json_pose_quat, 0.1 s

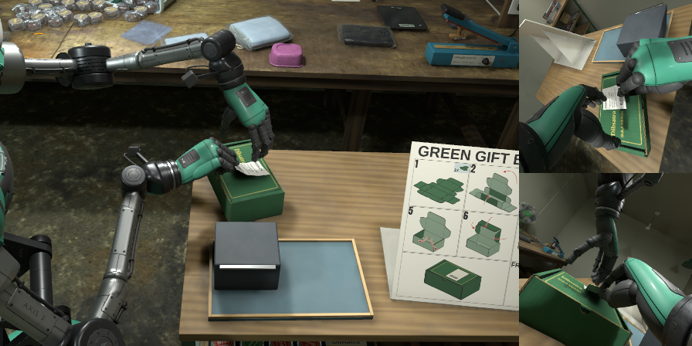R 562 36 921, 80 13 -59, 59 8 81, 0, tips 15 42 123, 17 52 125, 6 45 63, -10 42 56, -22 41 51. L 595 89 930, -5 14 -99, -53 83 14, 80, tips 15 1 125, 21 -94 125, 4 -94 125, -13 -95 121, -28 -96 107. Base. Camera 288 -811 1639, 28 72 -64, 94 -32 6
{"right": {"position": [0.562, 0.036, 0.921], "rotation": [0.290, 0.583, 0.675, 0.346], "gripper": 0.000, "thumb": [0.015, 0.042, 0.123], "index": [0.017, 0.052, 0.125], "middle": [0.006, 0.045, 0.063], "ring": [-0.010, 0.042, 0.056], "little": [-0.022, 0.041, 0.051]}, "left": {"position": [0.595, 0.089, 0.930], "rotation": [0.006, 0.279, -0.957, -0.074], "gripper": 0.080, "thumb": [0.015, 0.001, 0.125], "index": [0.021, -0.094, 0.125], "middle": [0.004, -0.094, 0.125], "ring": [-0.013, -0.095, 0.121], "little": [-0.028, -0.096, 0.107]}, "base": [0.000, 0.000, 0.000]}

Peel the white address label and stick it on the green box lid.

{"right": {"position": [0.560, 0.035, 0.912], "rotation": [0.271, 0.593, 0.685, 0.324], "thumb": [0.016, 0.053, 0.119], "index": [0.019, 0.039, 0.120], "middle": [0.006, 0.044, 0.063], "ring": [-0.010, 0.042, 0.057], "little": [-0.021, 0.041, 0.052]}, "left": {"position": [0.595, 0.086, 0.926], "rotation": [0.005, 0.279, -0.957, -0.073], "thumb": [0.015, 0.001, 0.124], "index": [0.021, -0.095, 0.125], "little": [-0.028, -0.095, 0.107]}}
